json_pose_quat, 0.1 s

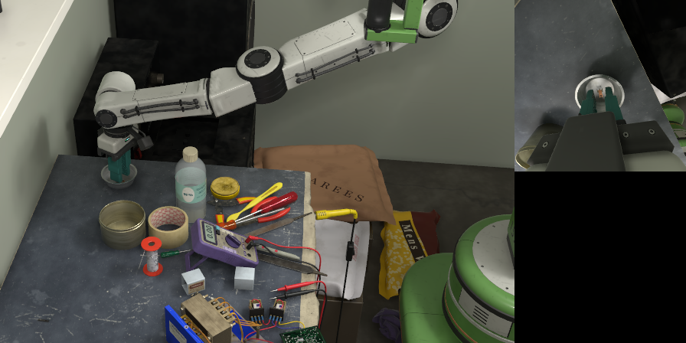R 981 114 787, 3 0 -100, -41 -91 -1, 20. Camera 600 1589 1996, 3 -78 -62, -100 -7 4
{"arm": {"position": [0.981, 0.114, 0.787], "rotation": [0.004, -0.978, 0.207, -0.015], "gripper": 0.020}}

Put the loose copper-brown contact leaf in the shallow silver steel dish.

{"arm": {"position": [0.980, 0.115, 0.815], "gripper": 0.039}}
